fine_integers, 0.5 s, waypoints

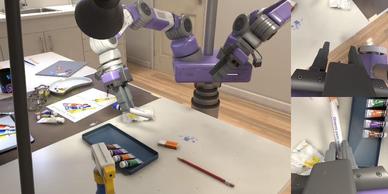R 629 -380 96, 32 34 -88, 86 -49 13, 16. L 486 -70 152, 1 -67 -74, -100 0 -1, 45. Camera 1417 -285 489, -91 -4 -41, -4 100 -2
62933,-37977,9620,-25086,-15180,-7012,1650,48551,-7007,15170,17971,-17988,6959,4550

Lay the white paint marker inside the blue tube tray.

66563,-42354,6615,-27668,-12466,-8149,1159,47033,-5267,16013,17910,-17997,6883,4550
